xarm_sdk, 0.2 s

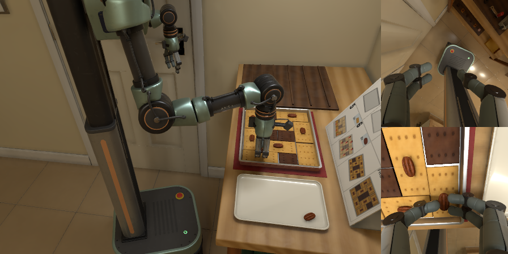R 420 -307 39, 0 0 -100, -34 -94 0, 12, tips 0 -16 130, 12 13 131, -12 13 131. L 200 244 97, 0 0 -100, 34 -94 0, 45, tips 0 32 145, 12 -30 146, -12 -30 146. Base. Camera 124 -991 728, 8 78 -62, 99 -15 -6
right.set_servo_cartesian([420.3, -306.9, 38.9, -179.8, 0.0, -19.7])
right.set_gripper_position(82)
right.move_thumb(0.0, -16.2, 129.8)
right.move_index(11.5, 13.4, 130.5)
right.move_middle(-11.5, 13.0, 130.7)
left.set_servo_cartesian([199.8, 244.0, 97.0, -179.9, -0.2, 20.1])
left.set_gripper_position(306)
left.move_thumb(0.0, 32.1, 145.4)
left.move_index(11.5, -30.4, 146.3)
left.move_middle(-11.5, -30.4, 146.4)
base.move(0.0, 0.0, 0.0)

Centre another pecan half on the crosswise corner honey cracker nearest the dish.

right.set_servo_cartesian([420.5, -306.8, 33.1, -182.3, -0.4, -19.1])
right.set_gripper_position(0)
right.move_thumb(0.0, -13.6, 128.6)
right.move_index(11.5, 11.2, 129.6)
right.move_middle(-11.5, 11.7, 130.0)
left.set_servo_cartesian([199.9, 244.1, 97.0, -179.9, -0.2, 20.1])
left.set_gripper_position(311)
left.move_index(11.5, -30.7, 146.3)
left.move_middle(-11.5, -30.7, 146.4)
